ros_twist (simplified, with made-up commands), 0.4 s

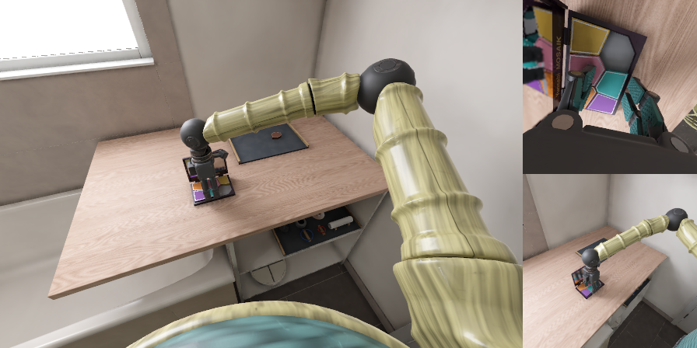R 665 96 36, 0 -1 -100, -98 -20 0, 56. Camera 132 -12 601, 71 -10 -69, -14 -99 0

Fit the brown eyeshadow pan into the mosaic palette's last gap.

twist: {linear: {x: 0.001, y: -0.003, z: 0.026}, angular: {x: 0.00, y: 0.00, z: 0.00}}
gripper: {position: 0.059}
